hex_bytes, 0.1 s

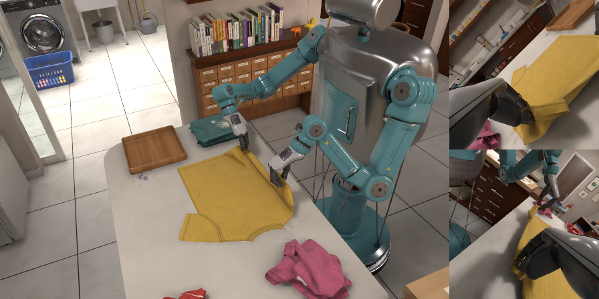R 16 839 1108, 11 99 3, 29 -1 -96, 0, tips 15 42 122, 20 57 125, 3 56 124. L 127 805 853, 0 100 0, 93 0 36, 0, tips 14 -37 126, 21 -51 126, 3 -48 124. Base. Camera 899, -4 61 79, 100 7 0

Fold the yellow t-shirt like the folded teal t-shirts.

7C88047F57FC8267FDFFF8008008008008008008008008007FF78B7F7800800800FFF800800800800800800800800800800800800
